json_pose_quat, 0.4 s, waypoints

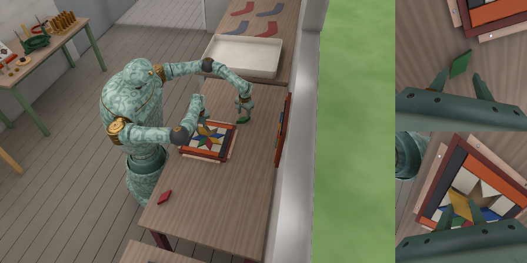R 412 70 75, 0 0 -100, 71 71 0, 37. L 635 255 56, 0 0 -100, -87 49 1, 56. Base. Camera 822 -946 1242, -26 62 -74, 95 30 -9
{"right": {"position": [0.412, 0.070, 0.075], "rotation": [0.000, 0.383, 0.924, -0.002], "gripper": 0.037}, "left": {"position": [0.635, 0.255, 0.056], "rotation": [0.001, 0.505, -0.863, -0.003], "gripper": 0.056}, "base": [0.000, 0.000, 0.000]}

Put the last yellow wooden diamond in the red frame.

{"right": {"position": [0.412, 0.071, 0.057], "rotation": [-0.001, 0.383, 0.924, 0.002], "gripper": 0.031}, "left": {"position": [0.639, 0.249, 0.036], "rotation": [-0.002, 0.501, -0.866, 0.000]}}
